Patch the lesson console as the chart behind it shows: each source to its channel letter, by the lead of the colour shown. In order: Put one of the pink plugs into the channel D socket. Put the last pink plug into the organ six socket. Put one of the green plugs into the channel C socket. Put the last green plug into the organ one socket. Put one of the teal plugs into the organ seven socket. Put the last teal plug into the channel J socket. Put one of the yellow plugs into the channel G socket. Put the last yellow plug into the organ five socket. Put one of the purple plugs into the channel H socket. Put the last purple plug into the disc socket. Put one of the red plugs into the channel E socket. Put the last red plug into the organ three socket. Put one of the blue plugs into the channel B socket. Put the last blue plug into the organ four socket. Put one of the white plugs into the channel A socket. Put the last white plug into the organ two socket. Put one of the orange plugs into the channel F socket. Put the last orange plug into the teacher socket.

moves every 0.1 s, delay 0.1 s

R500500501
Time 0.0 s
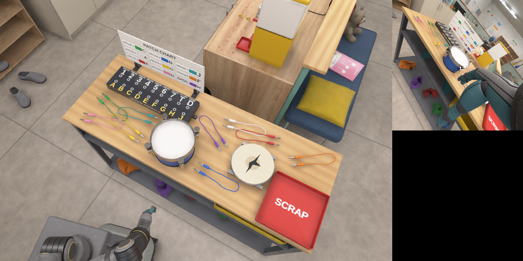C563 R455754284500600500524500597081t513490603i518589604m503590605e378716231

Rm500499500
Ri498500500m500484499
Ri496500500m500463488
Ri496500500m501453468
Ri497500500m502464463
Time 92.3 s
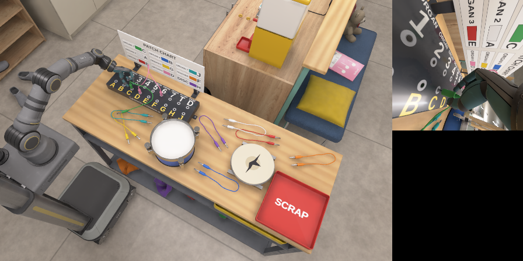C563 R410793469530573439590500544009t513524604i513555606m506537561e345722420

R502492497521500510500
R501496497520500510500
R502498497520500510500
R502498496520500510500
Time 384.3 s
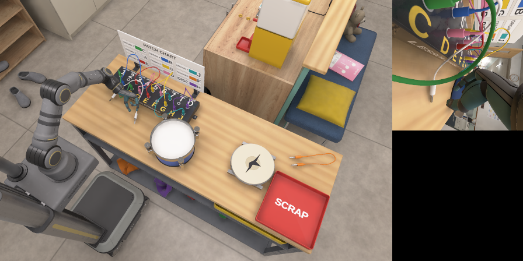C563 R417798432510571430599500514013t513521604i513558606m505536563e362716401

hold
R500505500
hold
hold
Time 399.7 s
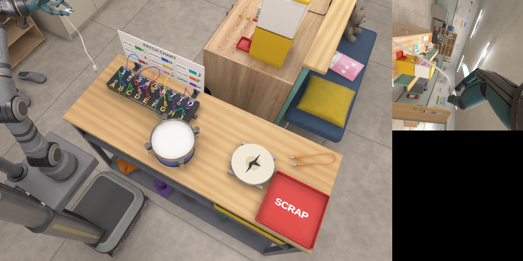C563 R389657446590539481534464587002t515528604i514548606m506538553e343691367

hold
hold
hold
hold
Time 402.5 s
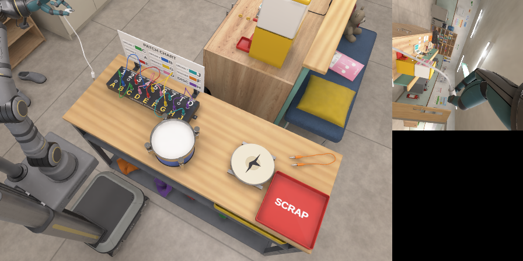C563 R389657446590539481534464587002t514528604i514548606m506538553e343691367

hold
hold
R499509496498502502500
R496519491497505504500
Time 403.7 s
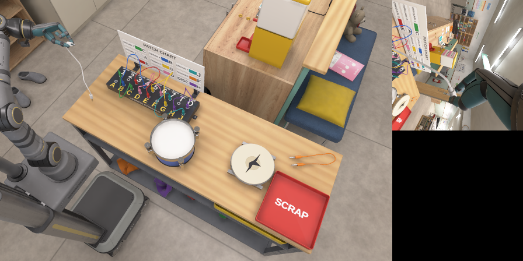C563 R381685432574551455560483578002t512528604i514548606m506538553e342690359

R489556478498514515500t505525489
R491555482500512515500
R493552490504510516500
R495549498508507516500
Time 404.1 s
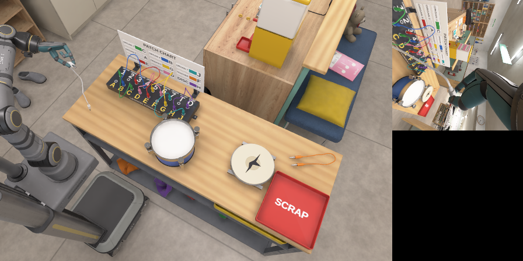C563 R377704425557560444572495569002t512528604i514548606m506538553e342689356

R498544511512504517500
R501539521515501517500
R504533532517498517500
R505528540518496517500
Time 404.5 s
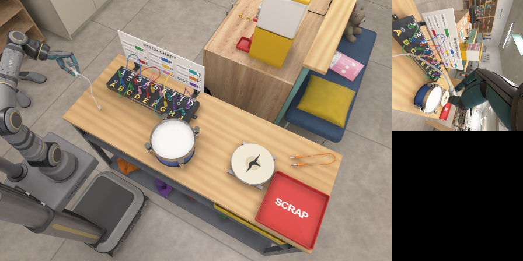C563 R376718429543576451576500565002t513528604i514548606m506538553e343689355

R506523547518494517500
R507521551518494517500
R508520552518493517500
R509521552518493517500
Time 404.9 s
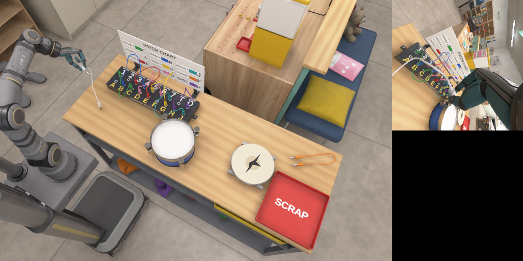C563 R377727444529590469572501570002t513528604i514548606m506538553e344690359

R509523549518493518500
R510527545518493518500
R511531540518493519500
R512535535517493519500
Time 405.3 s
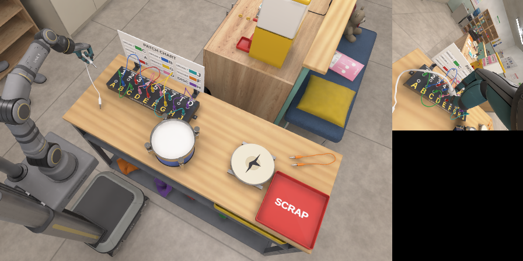C563 R379735460511599488566501575002t512528604i514548606m506538553e346691366

R513539531517493519500
R513542528516493519500
R513544525516493520500
R514544524516494520500
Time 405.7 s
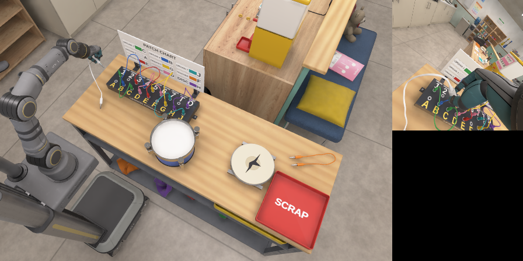C563 R381748471490599506560501580002t512528604i514548606m506538553e349692370

R514542521515494520500
R513541518515494520500
R511538514515494520500
R510535511514494521500
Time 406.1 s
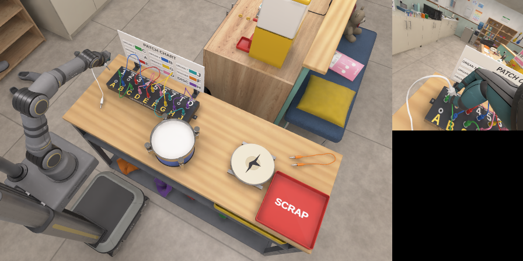C563 R384762478467592520554501584002t512528604i514548606m506538553e356695376

R509532507514494521500e551522503
R508529505513494522500e554526499
R507527503513494522500e553530497
R506525502513494522500
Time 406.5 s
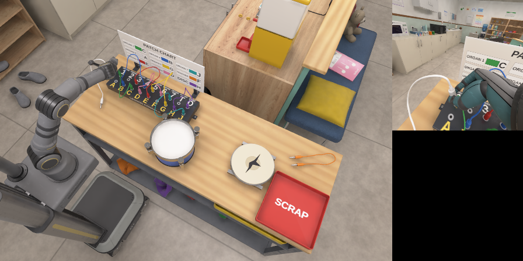C563 R386773481445578529548501588002t512528604i514548606m506538553e371702378

R505526501512495520500
R504527501510496518500
R503528501508496515500
R502527501506497512500
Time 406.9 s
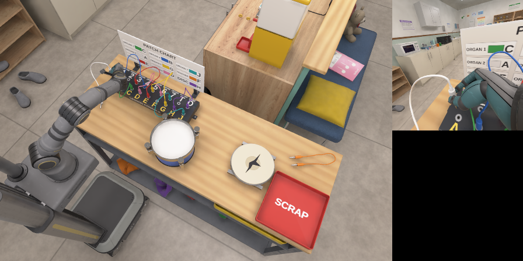C563 R387781482428560534543500590002t512528604i514548606m506538553e387713378

R502526500504498508500
R501522500502499505500
R501515500
R500508500
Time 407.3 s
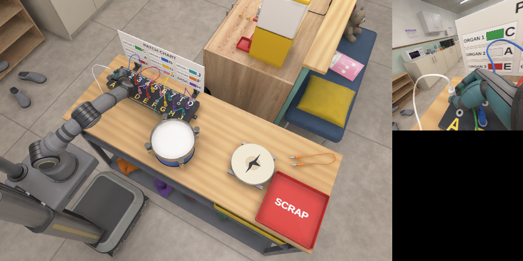C563 R387789482422552535541500591002t512528604i514548606m506538553e394722379

hold
hold
Rt505525489
hold
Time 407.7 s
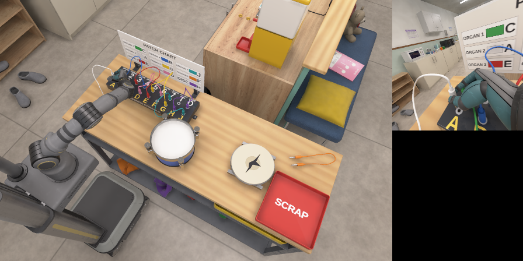C563 R387790482422552535541500591002t513528604i514548606m506538553e394724380

hold
hold
hold
hold
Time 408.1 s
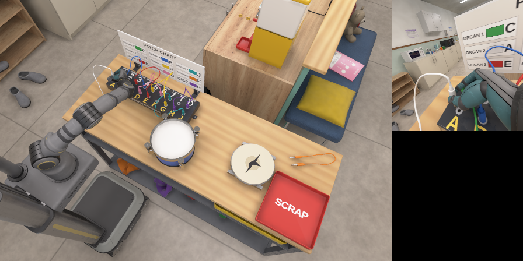C563 R387790482422552535541500591002t514528604i514548606m506538553e394724380

R502502500
R504506501
R504508501
R503509501
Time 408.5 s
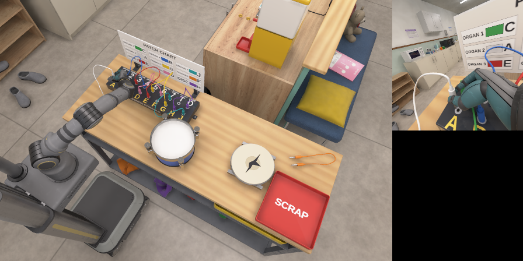C563 R388791482422552535541500591002t514528604i514548606m506538553e395724380

R502508500
R501506500t502526488i505471485
R500504500
hold
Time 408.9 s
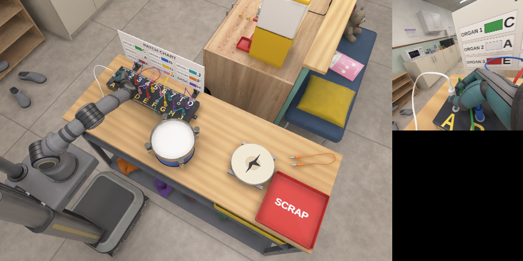C563 R388793482422552535541500591002t513528604i514548606m506538553e395727381

R500501500
hold
hold
hold
R498501500499500496500
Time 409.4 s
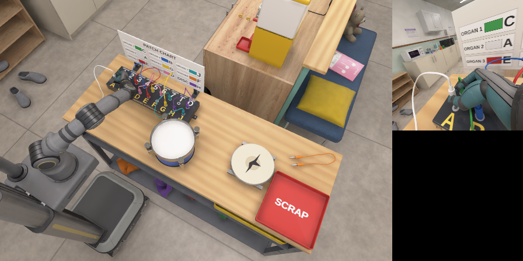C563 R388794482422552535541500591002t513528604i514548606m506538553e395727381

R497503500497500493500
R496506501497500493500
R498508501
R499509500
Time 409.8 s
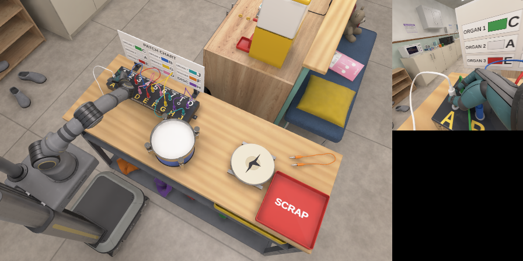C563 R387795482425557533541500591002t513528604i514548606m506538553e394725381

R500508500
R500507500
Rt502526489i505471485
Rt501520493i503479490m500499502
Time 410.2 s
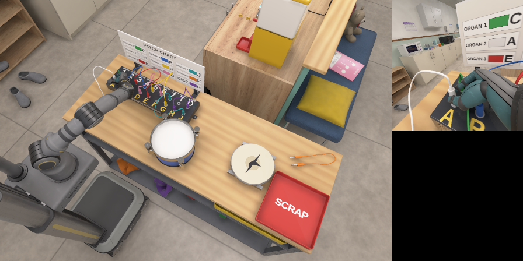C563 R387797482426558533541500591002t514528604i514548606m506538553e395726382

Rt500506498i500494497m500500505
Rt499497500i499506499m500498507
Rt499496500i499507499m500500507
Rt499496500i499507499m500500505
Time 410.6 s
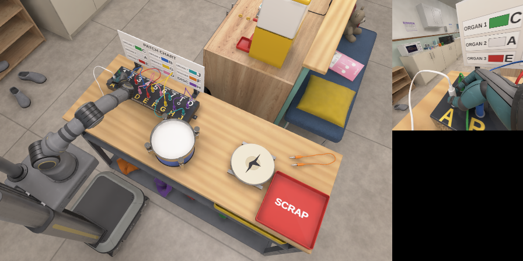C563 R387797482426558533540500591005t513526604i513550605m506536558e395726382

Ri499506500
Rt500499500m499500503
R500499500500500499500i500503500
R499492500497500493500i500502500
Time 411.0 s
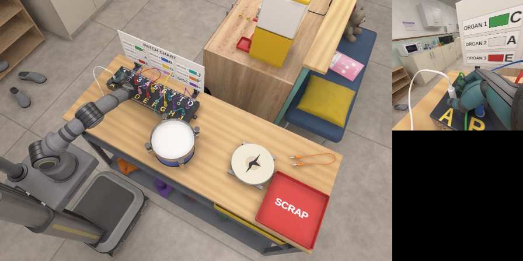C563 R387798482426558533541500591011t513523604i513556605m505537563e395727382

R498485500494500485500t500501500
R497479500491500480500
R496478500490500477500i500500501m500500499
R497483500489500477500i500498500
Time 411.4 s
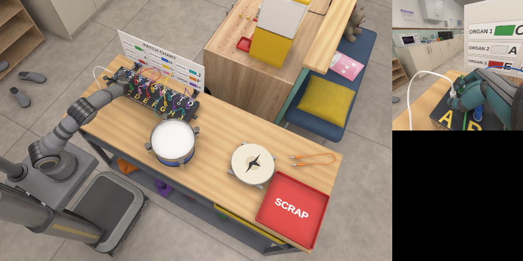C563 R387794482436571529541500591011t513524604i513557605m505537564e390720382

R497489501489500477500
R497494501490500477500i500498500
R498496501490500477500
R498497501490500477500
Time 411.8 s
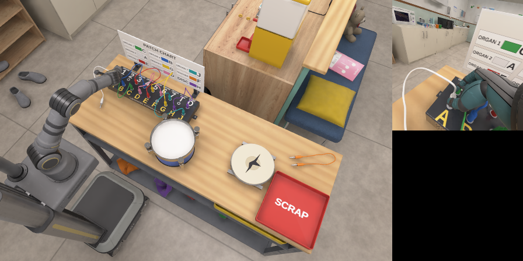C563 R387791482456588519540500591010t513524604i513556605m505537563e378710385

R497498501490500477500t500502500i500498500
R497498502490500477500t500504500i500495500
R497497502491500478500i500495500
R498497502493500484500t500504500i500494500
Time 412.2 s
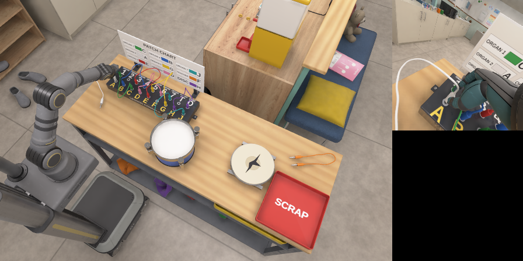C563 R386791482480598509540500591006t513526604i513553606m505537563e364706390

Rt500504500
R501499500t500505499i501493498m500500499
R501500499t500501500i500499500
R501505499t500503499i501495499
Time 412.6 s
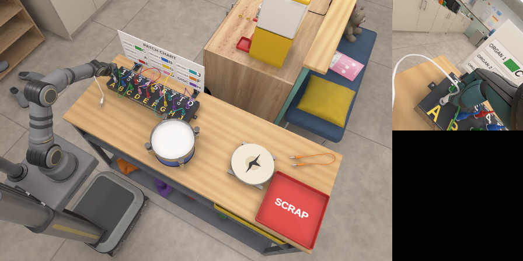C563 R386790482490599504541500591000t513530604i513547605m505537563e356705393

R500510499t501509497i502490497m500500497
R500516499t501514495i503485494
R500520499500500500500t501512496i502487495
R500523499t501510497i501489496m500500497
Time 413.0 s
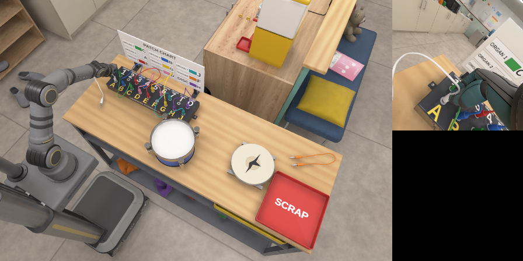C563 R386792482491599505541499591000t513531604i515546605m505537560e356706393

R500525499t501509497i500491496
R500519499t501508498i501492497m500500497
Rt501507498i501493498m500500497
R500517499t501509497i502492497
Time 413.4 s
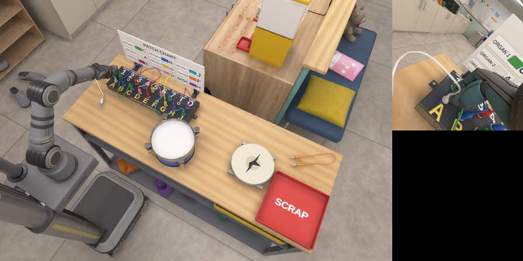C563 R386795482491599506541498591000t513531604i514546605m505537557e357707394

Rt501507498i501493498m500500498
Rt500506498i500494498
Rt500506499m501500500
Rm500500502
R500512498
R500504498m500500502
R500499498t500503499i500497499m500500501
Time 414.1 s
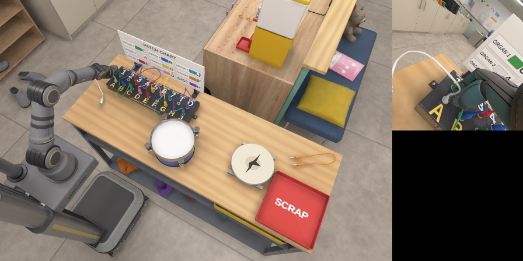C563 R386795483491599506541498591000t513530604i514545605m505537556e357707395

R500499499t500499500i500499500m500500499
R500497499i500500499
R500495499t500498500i500501500
R500488499t500497500i500502500
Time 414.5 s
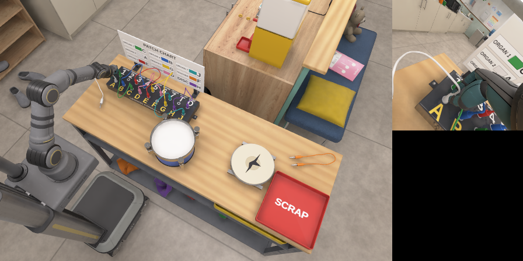C563 R386794482491599504540500591000t513529604i514547605m505537556e356706394

R500480499t500497500i500502500
R500472500t500494500i499509500m500500502
R501468500i499508500m500501503
R501471500m500501503
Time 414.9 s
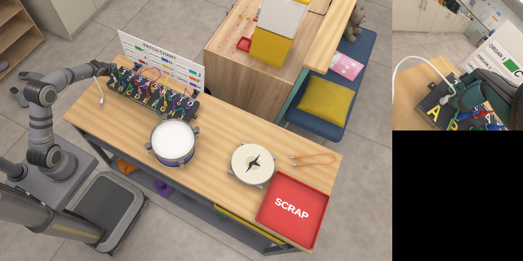C563 R386789482491599504541500591005t512526604i513550605m505537556e355705392

R501481500i500503500m500501503
Rm500500502
hold
Rm500500501
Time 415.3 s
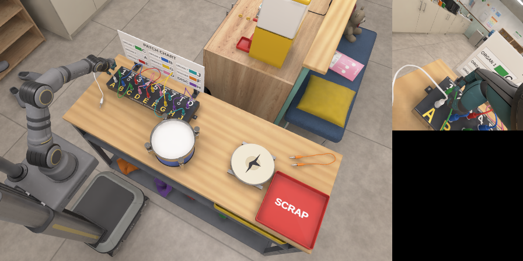C563 R386782482491599504541500591012t512522604i513557605m505538560e354703390

Rm500500501
R500499498
R496497490
R492495480m500499501
R487492468
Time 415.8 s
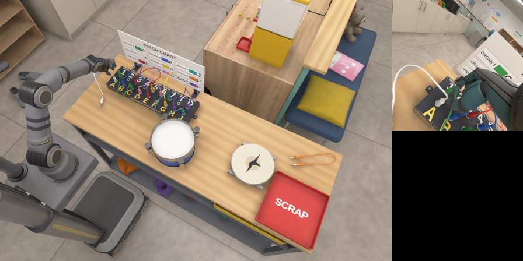C563 R386781481491599504541500591013t512522604i513557605m505538561e353702390

R483490460500501500500
R479489455499502499500m500500501
R478490454498505497500
R477493454496509494500
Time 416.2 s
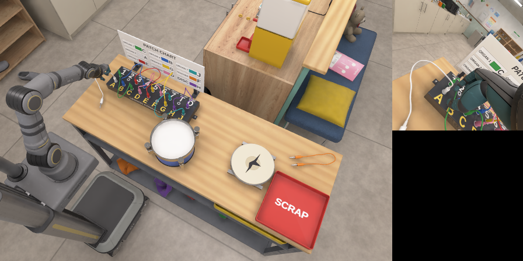C563 R380778468492600504542499591012t512522604i513557605m505537562e350696379

R477496456494513492500
R479498457493516490500
R481499459492518489500
R484499460492519488500
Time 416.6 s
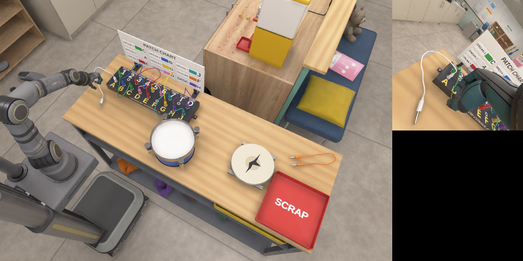C563 R372777454500600498554501584012t512522604i513557605m505537562e344691366

R485498462491520487500
R485498463491520487500
R485498466490520488500
R488498476489520489500
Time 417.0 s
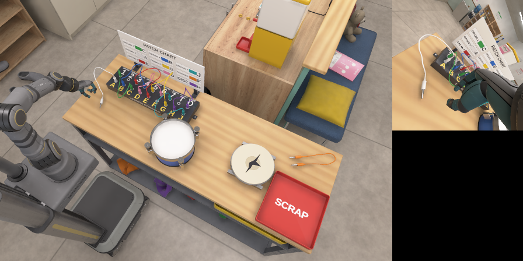C563 R367777441512599488570501571012t512522604i513557605m505537562e345690359

R492499490488521490500
R497499508487521491500
R501500524487520492500e463517555
R505501536487520493500
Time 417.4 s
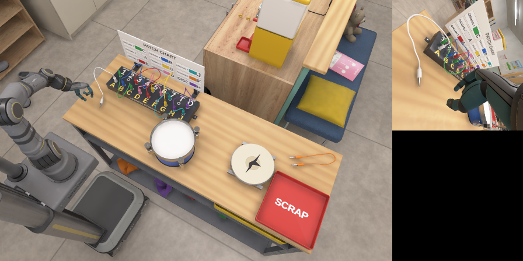C563 R365776437518594472585500553012t512522604i513557605m505537562e340691365

R507501542487519494500
R508504543487519495500
R507508540486519495500
R506516533486519496500
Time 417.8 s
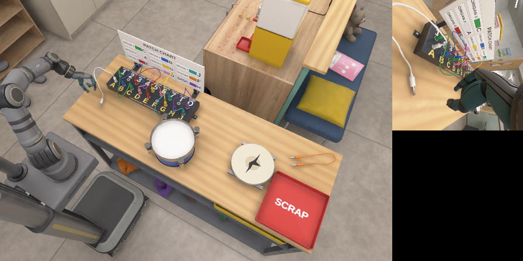C563 R367777450516587454595500533012t512522604i513557605m505537562e329701386

R504523525486519497500
R502533515486519498500
R501539507487518499500
R500542502489515499500
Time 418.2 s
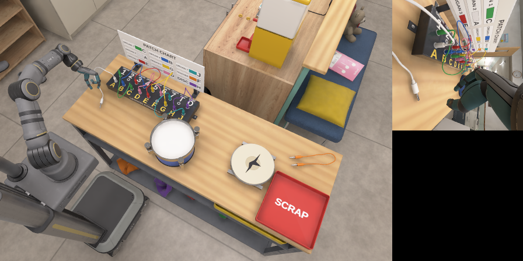C563 R368784457507578438599500511012t512522604i513557605m505537562e329719405

R500541500491512500500
R500535499494508500500
R500529499496505500500
R501518499498503500500
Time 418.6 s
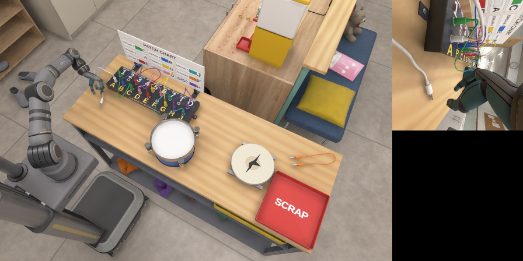C563 R367797457499571430600500498012t512522604i513557605m505537562e333735414

hold
hold
hold
hold
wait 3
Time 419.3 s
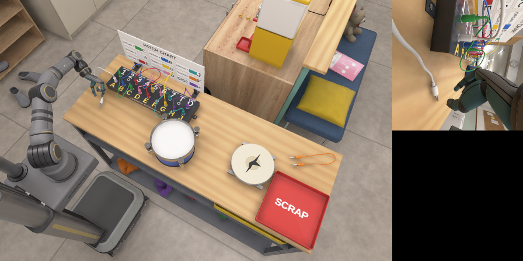C563 R367800457497571429600500496012t512522604i513557605m505537562e334740415

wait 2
R502509497
R502519495
R502528494
R502529495
R502526497500501500500
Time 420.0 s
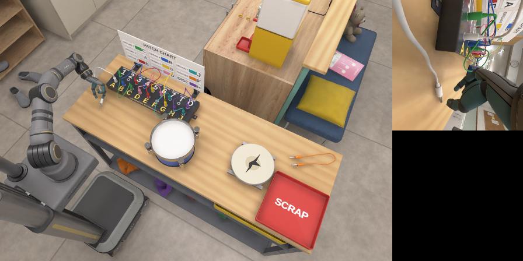C563 R367805456497570429600500496012t512522604i513557605m505537562e334741415

R501521498
R501513499
hold
hold
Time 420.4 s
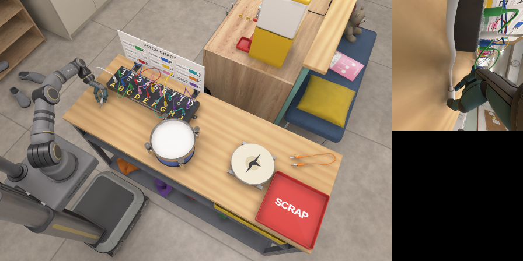C563 R367812455497570429600500495012t512522604i513557605m505537562e334745416

hold
Rt500502500i499498500
Rt500504500i500496500
Ri500496500
Rt500503500i500495500
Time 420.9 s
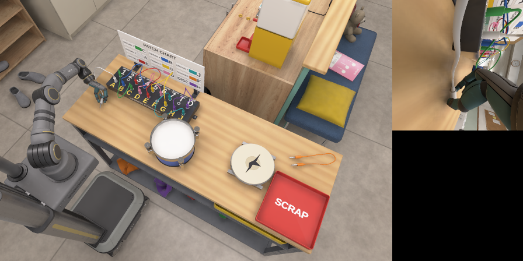C563 R367813455497570429600500495009t513524604i513555605m505537562e334746416

Rt500503500i500495500
Rt500503500i500495500
Rt500503500i501495500
Rt501504499i501494498
